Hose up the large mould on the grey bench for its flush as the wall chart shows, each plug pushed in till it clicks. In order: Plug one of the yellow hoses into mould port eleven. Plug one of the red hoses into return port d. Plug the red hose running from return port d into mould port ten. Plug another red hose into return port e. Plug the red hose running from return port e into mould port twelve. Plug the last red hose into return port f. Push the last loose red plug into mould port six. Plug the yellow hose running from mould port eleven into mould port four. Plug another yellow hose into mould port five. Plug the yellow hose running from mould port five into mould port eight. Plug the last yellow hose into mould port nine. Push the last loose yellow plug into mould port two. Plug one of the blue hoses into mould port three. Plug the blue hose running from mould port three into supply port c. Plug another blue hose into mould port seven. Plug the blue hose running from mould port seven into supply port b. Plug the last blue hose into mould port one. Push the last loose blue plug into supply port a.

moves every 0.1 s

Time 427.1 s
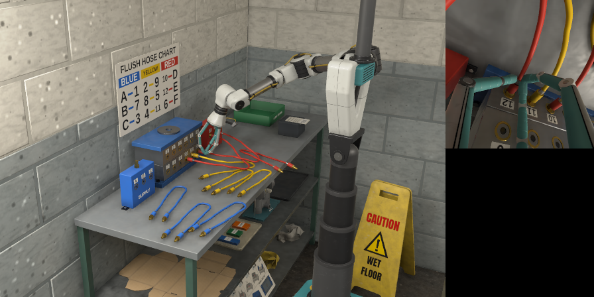C523 R479747830466594502457487411005t500489698i508504698m502505695e588652849

R501499499t500507497i490495495m499495498
R503499498t500492501i508505501m483504504
R504499497t500490502i511506502m480506505
R505497497t500490502i512506502m482504504
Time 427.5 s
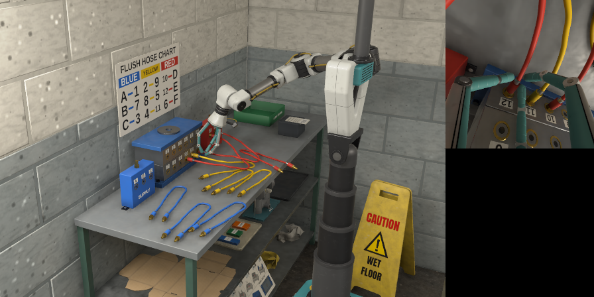C523 R479747830464593503458487410024t500480699i516509699m486510699e589651850

R507490497t500495501i506503501m486502502
R508480496t500500499i501501500m497500500
R509465496500500500500t500502500m501500500
R512457497499501499500m502500500
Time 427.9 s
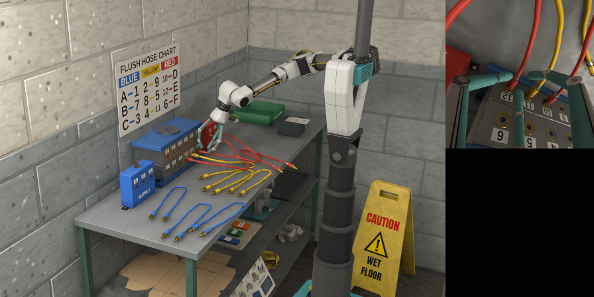C523 R481741829464593503458487410030t500479699i519511699m481511700e592649852

R529460504499503498500
R549469510499505498500i499499500
R567482516499506497500e557486525
R576490519498506497500e567488524
